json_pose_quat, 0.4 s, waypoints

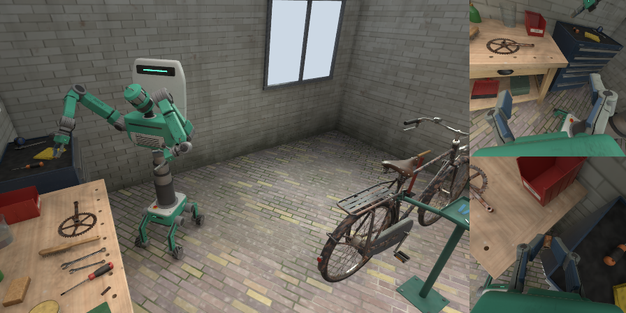R 564 -347 228, 60 -6 -80, -10 -100 0, 15. L 397 258 211, 41 -83 -38, -72 -55 42, 116. Base. Camera 1547 1202 1033, -82 -29 -49, -34 94 0
{"right": {"position": [0.564, -0.347, 0.228], "rotation": [0.015, 0.947, -0.046, 0.319], "gripper": 0.015}, "left": {"position": [0.397, 0.258, 0.211], "rotation": [0.398, 0.788, -0.262, 0.389], "gripper": 0.116}, "base": [0.000, 0.000, 0.000]}

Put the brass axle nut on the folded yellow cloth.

{"right": {"rotation": [0.019, 0.947, -0.051, 0.317], "gripper": 0.008}, "left": {"rotation": [0.398, 0.788, -0.262, 0.390]}, "base": [-0.062, -0.069, -0.123]}
